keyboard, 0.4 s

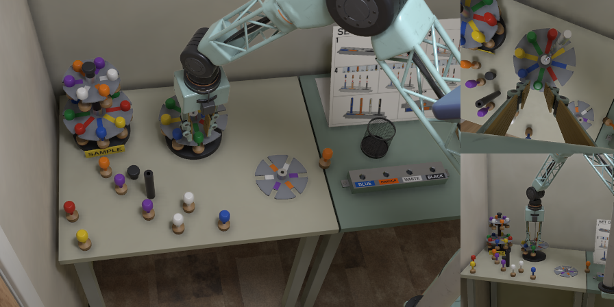R -25 1373 1020, -4 99 10, 94 0 35, 41. Camera 2296, 4 82 57, 100 -5 0

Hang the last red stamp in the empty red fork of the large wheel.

> a49 r9 s31 i1 q13 j1
